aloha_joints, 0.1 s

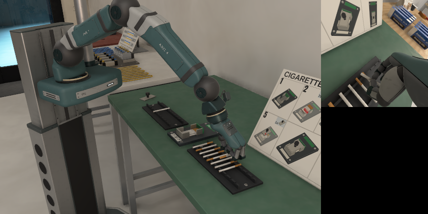R joints -6 57 77 23 24, 709 98 56, -21 22 -95, 94 -22 -26, 0, tips 18 37 106, 19 53 108, 6 44 69. Torso joints 744. Base. Camera 1107 -672 590, -61 69 -38, 76 64 -6
[-0.108, 0.991, 1.347, 0.394, 0.413, 0.00, 0.018, 0.037, 0.106, 0.019, 0.053, 0.108, 0.006, 0.044, 0.069, 0.744, 0.000, 0.000, 0.000]

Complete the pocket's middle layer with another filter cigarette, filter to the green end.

[-0.148, 0.961, 1.368, 0.477, 0.160, 0.00, 0.018, 0.039, 0.106, 0.019, 0.051, 0.107, 0.006, 0.044, 0.069, 0.744, 0.000, 0.000, 0.000]
